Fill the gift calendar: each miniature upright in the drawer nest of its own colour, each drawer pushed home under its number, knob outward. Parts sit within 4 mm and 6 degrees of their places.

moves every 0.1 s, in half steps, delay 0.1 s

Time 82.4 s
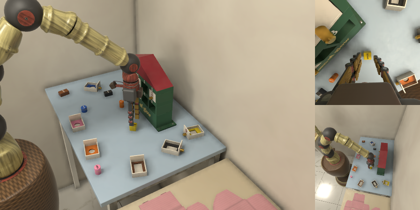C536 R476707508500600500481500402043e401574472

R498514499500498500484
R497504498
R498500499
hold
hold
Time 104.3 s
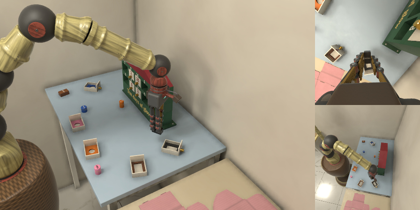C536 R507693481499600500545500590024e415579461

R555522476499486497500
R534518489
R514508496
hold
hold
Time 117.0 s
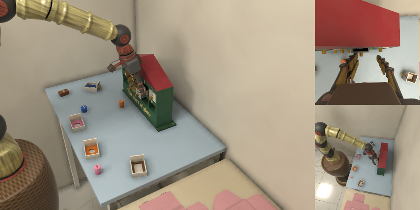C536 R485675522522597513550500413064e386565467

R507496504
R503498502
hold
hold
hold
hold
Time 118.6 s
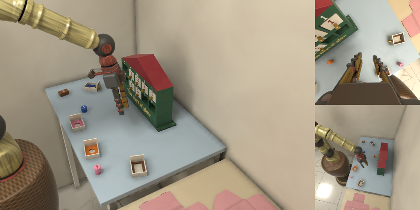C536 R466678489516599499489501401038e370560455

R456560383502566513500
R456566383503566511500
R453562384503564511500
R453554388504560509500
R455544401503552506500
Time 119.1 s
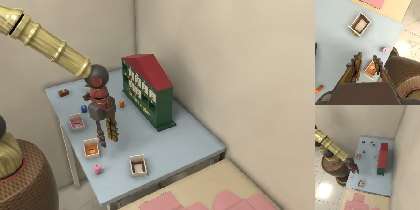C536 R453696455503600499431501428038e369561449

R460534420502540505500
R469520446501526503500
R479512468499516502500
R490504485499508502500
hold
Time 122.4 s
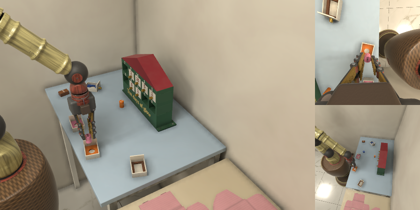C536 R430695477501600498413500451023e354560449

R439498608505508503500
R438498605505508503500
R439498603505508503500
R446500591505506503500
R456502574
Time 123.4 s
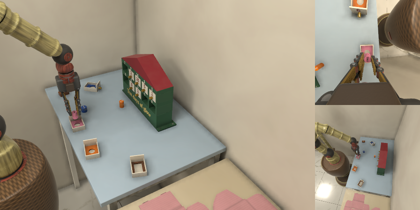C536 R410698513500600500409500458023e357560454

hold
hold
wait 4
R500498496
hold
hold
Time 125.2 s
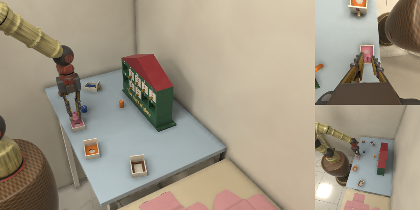C536 R410699513500600500409500459023e358561455

R502536497
R500530496
R499518497
R499508497
hold
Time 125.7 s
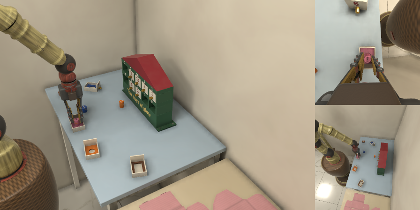C536 R411708513500600500409500459023e362562460

hold
R501498498
hold
hold
hold
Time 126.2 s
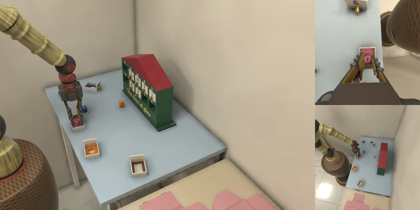C536 R411709513500600500409500459023e363563460

R499498497500500500540
R499498497500500500540
R499496497500500500540
R499496497500500500540
R499498497500500500540
R501498498500500500538
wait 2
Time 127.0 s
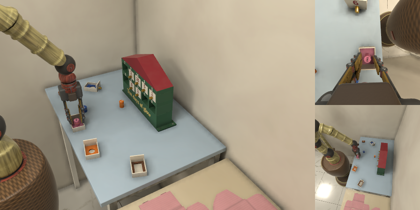C536 R411709513500600500409500459047e363563460

hold
hold
hold
hold
R494502506495500497500
R489506515485500494500
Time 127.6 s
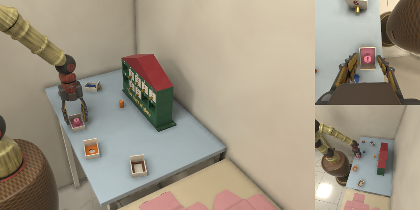C536 R411709513500600499409500459065e363563461

R484514528475500491500
R482516536471500486500
R485514531476500489500
R489506519485500494488
R495500504493500496500
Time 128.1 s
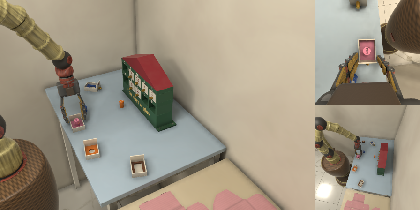C536 R407713521510597478409500459065e367567476

R499498497
hold
hold
hold
hold
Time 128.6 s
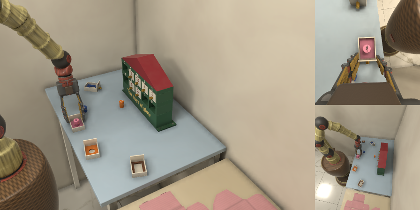C536 R407713521511596476409500459056e367567477

hold
R499498497502500501496
hold
hold
R508490507500490500500
R517480519500478500500
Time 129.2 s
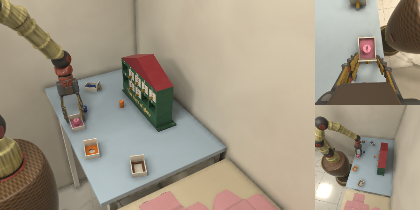C536 R407713521511597477409500459056e367567477

R531462538500460500500
R543448554500442500500
R557436569500426500500
R567434577500416500500
R569440581501412498500
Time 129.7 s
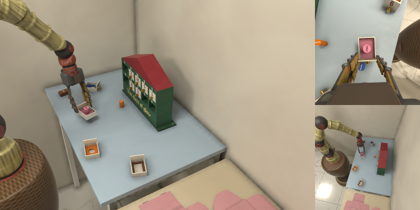C536 R416703534519597483435500424055e366565476

R569452581501412498500
R570468579501412498500
R568480578501414498500
R561490567501420498500
R548494553501432498500
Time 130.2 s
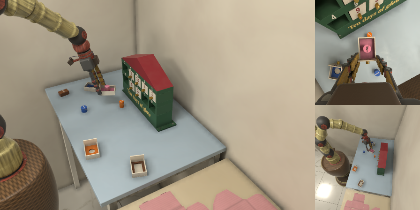C536 R437692558525597504519499402055e374567482

R533496535503452499500
R519496520503470499500
R509498505501486498500
R503496499501496498500
hold
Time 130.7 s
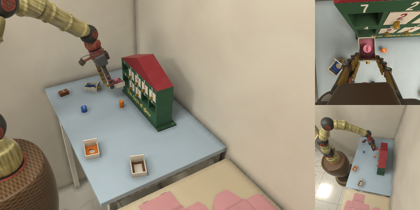C536 R443692565522597512550500413055e377568484

hold
hold
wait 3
R502496497
R505496498502500501500
R516496504
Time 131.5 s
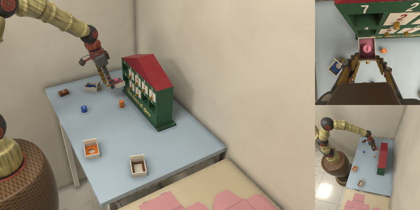C536 R444692565522597513550500413055e377568484

R526498510
R537498516
R543498522
R543498522
R536500518
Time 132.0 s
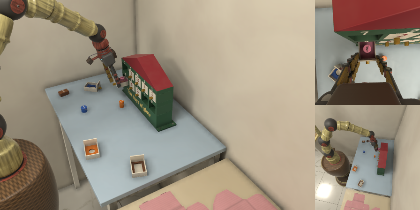C536 R452692570521597513550501413055e382571488

R524500511
R514500503
R507498499
hold
hold
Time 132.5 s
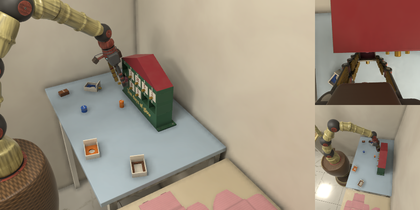C536 R457693573522597513550501413055e386573492

R501498498499500502510
R503498499499500502508
R501498498500500500500
hold
hold
hold
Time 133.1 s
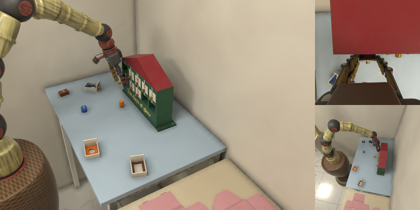C536 R458693573522597513550501413062e386574492

R490494490
R478490483
R466488479
R465488476501500498500
R480492475
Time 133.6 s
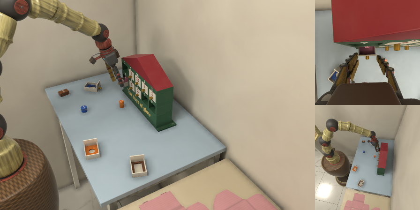C536 R452692570522597513550500413064e381571488

R500494475
R517496478
R525498484
R530496496
R532496509
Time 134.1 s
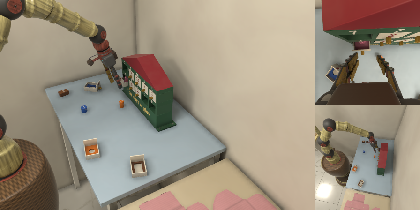C536 R454691565522597513550501413064e382570486

R527496513
R522498510
R518496505
R511496501
R504496500
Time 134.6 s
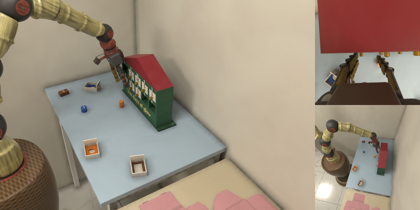C536 R461691568522597513550500413064e386573489

hold
hold
hold
hold
R487498499500500500479
R468498500499498502500
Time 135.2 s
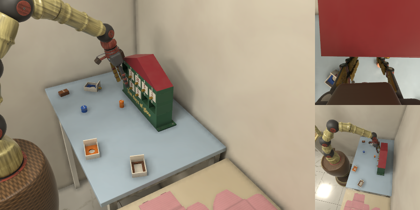C536 R461691568522597513550500413064e386573489

R435496502498496503500
R405496506497496505500
R385496508495494509500
R376500512493492512500
R375506514493492512500
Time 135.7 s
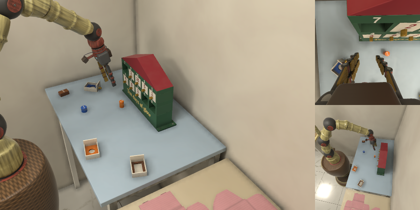C536 R441691570518598511553500415054e378570488

R375514514493492512500
R375518514493492512500
R373524513492492514500
R372528515492492514500
R376526517493492512500e475506536
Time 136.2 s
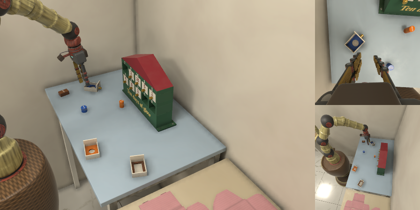C536 R404697575508600505559499420043e367569491

R389520513494494510500
R407514509495494509500
R434510504498496508500
R460504502499498506500
R482500499
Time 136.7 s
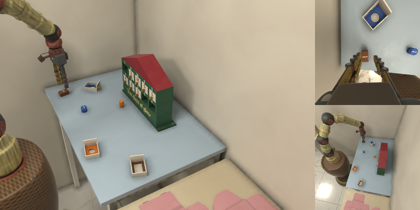C536 R379702579501600500563499423043e361570496

R496498500
hold
hold
hold
R501508498
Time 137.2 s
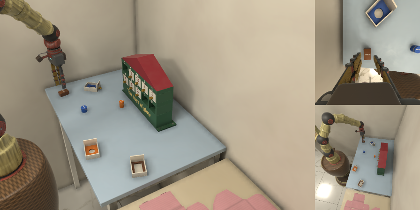C536 R378702579500600500564500423043e361570496

R501518498
R502532501
R502536501
R501528498
R499512497502500501484
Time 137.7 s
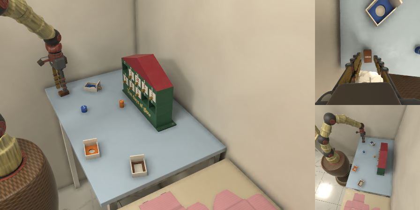C536 R378710580500600499564500423043e362573501

R500504496
hold
R499498497
hold
hold
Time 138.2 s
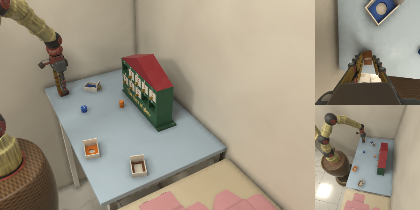C536 R378711579499600500564500423030e362573501

hold
hold
hold
R510486487500504500500
R523470476500508500500
R542446455501512498500
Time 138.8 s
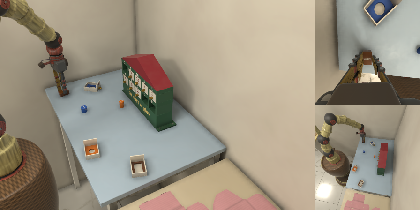C536 R380709577500600500561500421030e363572498

R560434435500518500500
R571440419500524500500
R580460412498532499500
R582480408497538498500
R581492406497544498500
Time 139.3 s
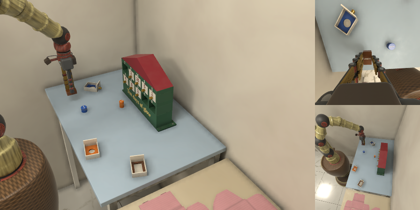C536 R399697557499600501540501408030e366564480

R580496403498548499500
R579496402498548499500
R577498401498548499500
R577498401497550498500
R577498401497550498500
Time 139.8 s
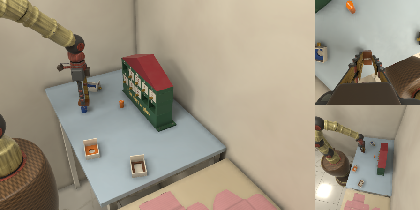C536 R418697534499600501500501400030e368562470

R577498401497550498500
R578498399498550499500
R576496398499550497500
R574498397498550496500
R573498399497550498500
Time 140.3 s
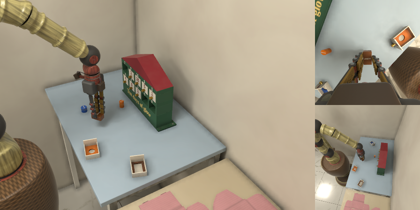C536 R441697505500600502451501413030e372562460

R575498400496550500500
R575498400497550498500
R575498400497550498500
R573498399498548499500
R575496400498548499500
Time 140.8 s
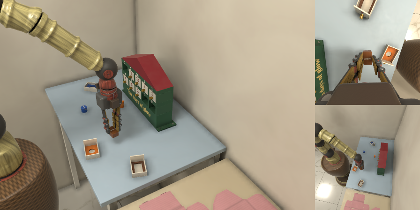C536 R460697478499600501417500444030e381563456

R574496402497546498500
R575498405497540498500
R574498406497534498500
R565500417498526499500
R553502431498520499500
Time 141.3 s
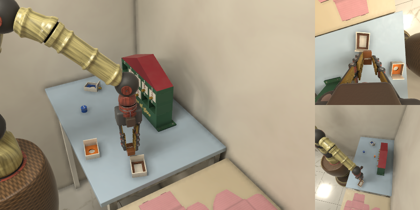C536 R479697455499600501404499473030e392567451

R536506454497514498500
R520510472498508496500
R509506489
R502500497
hold
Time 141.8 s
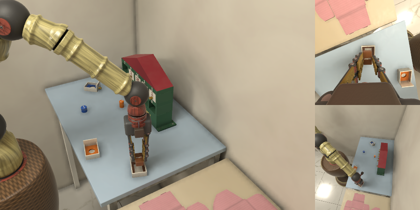C536 R486699446500600500402500482030e400570447

hold
hold
hold
hold
R495494502
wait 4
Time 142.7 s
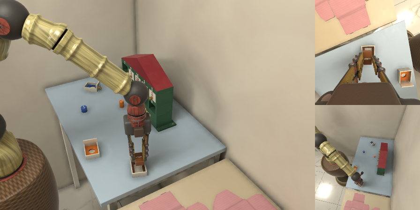C536 R486699447500600500402500482030e400570447

hold
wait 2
R496510500
R495524502
R493536501
R493538501
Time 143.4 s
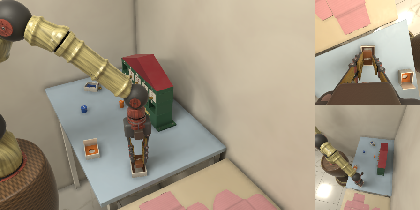C536 R485704447500600500402500482030e402571448

R494530499
R496516500
R497506501
R497500501
hold
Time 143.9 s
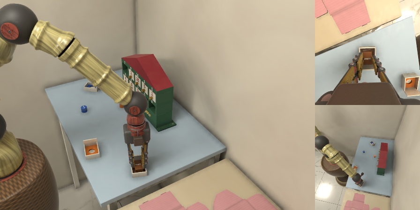C536 R485709447500600500402500482030e404573447

hold
R498496499500502500535
hold
R497496501500500500500
hold
hold
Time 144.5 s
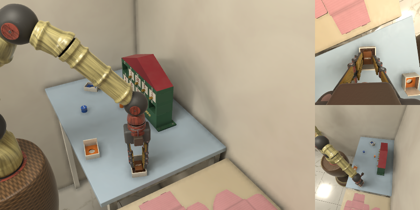C536 R485709447500600500402500483037e404573447

hold
hold
hold
hold
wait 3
R495500509494500499500
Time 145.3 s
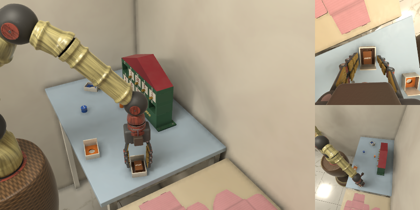C536 R485709447500600500402500483065e404573448

R492504518485500498500
R490510534472500496500
R491514541467500493500
R491510536473500494500
R493502521481500496489
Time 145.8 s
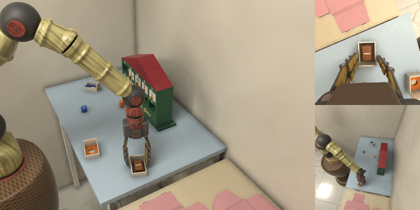C536 R483712454503598480402500483065e404574457

R495500509
hold
hold
hold
hold
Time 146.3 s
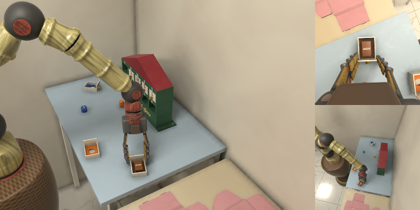C536 R483713456504597474401500483057e405575459

hold
R498496499501500498496
hold
hold
R497498501
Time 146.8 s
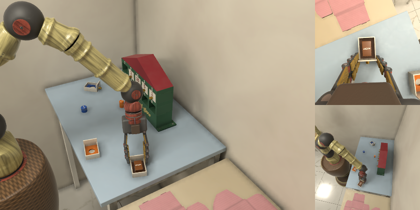C536 R483713456505597475401500483056e404574458

hold
hold
R493492512500494500500
R486484529500488500500
R477470556500478500500
